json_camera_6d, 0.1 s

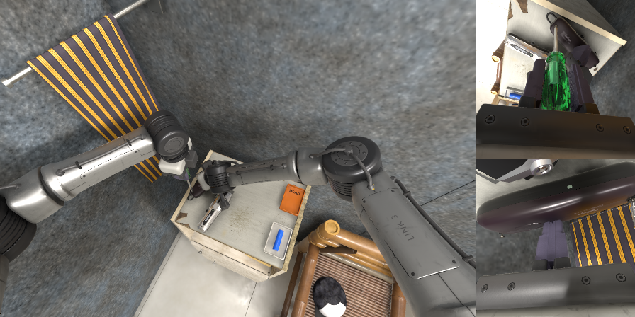R -104 52 795, -33 0 94, -82 50 -29, 0. L -152 33 642, 0 50 86, 18 -85 49, 28. Base. Head -10 60. Camera 767, 0 -50 -87
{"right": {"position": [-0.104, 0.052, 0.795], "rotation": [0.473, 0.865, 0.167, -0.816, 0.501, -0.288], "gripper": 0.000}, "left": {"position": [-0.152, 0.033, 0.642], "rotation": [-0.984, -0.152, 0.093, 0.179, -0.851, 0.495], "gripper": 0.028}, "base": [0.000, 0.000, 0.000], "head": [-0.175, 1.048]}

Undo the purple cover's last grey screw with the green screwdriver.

{"right": {"position": [-0.104, 0.055, 0.797], "rotation": [0.473, 0.866, 0.164, -0.816, 0.501, -0.289], "gripper": 0.000}, "left": {"position": [-0.153, 0.034, 0.641], "rotation": [-0.785, -0.534, 0.314, 0.620, -0.678, 0.395], "gripper": 0.000}, "base": [0.000, 0.000, 0.000], "head": [-0.175, 1.048]}
